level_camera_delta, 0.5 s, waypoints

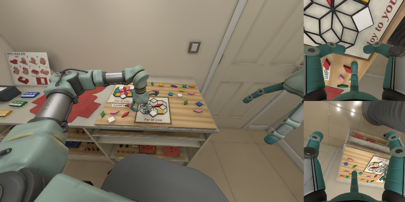R 337 226 170, 0 100 0, -96 0 27, 142, tips 0 -82 147, 71 41 147, -71 41 147. L -59 470 423, 1 100 0, 70 0 -71, 44, tips 0 30 133, 26 -15 133, -26 -15 133. Base. Camera 524, 0 68 73, 100 0 0

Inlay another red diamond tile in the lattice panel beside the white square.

R499500500 L385528496500491501499t500500500i500500500m500500500 B500500500
